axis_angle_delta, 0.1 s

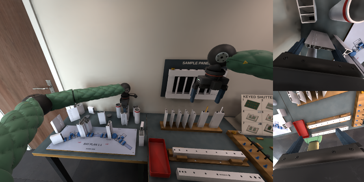R 595 -302 373, 0 0 -100, 0 -100 0, 110. L 843 146 94, 0 0 -100, -100 2 0, 89. Base. Camera 155 5 641, 89 6 -46, 7 -100 0

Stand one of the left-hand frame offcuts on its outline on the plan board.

right position: 0.0 0.0 0.0
left position: 0.0 0.0 0.0; gripper: 6.9
base: 0.0 0.0 0.0
